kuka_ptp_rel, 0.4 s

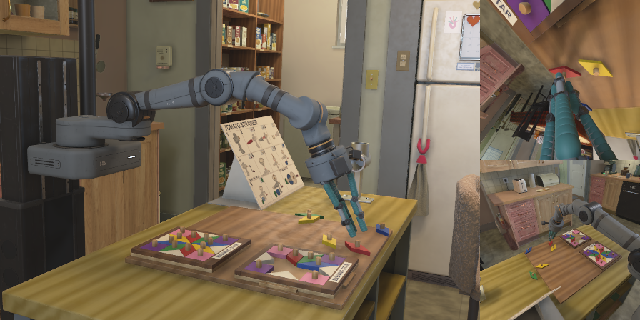R joints -12 11 68 45 -7 49 66, 847 69 888, 42 8 -90, -89 -14 -43, 21. Torso joints 759. Base. Camera 1115 -1156 1256, -42 89 -17, 90 43 3

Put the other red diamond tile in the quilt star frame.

PTP_REL {A1 -0.63, A2 0.08, A3 0.68, A4 -0.49, A5 -0.80, A6 -0.50, A7 1.94}
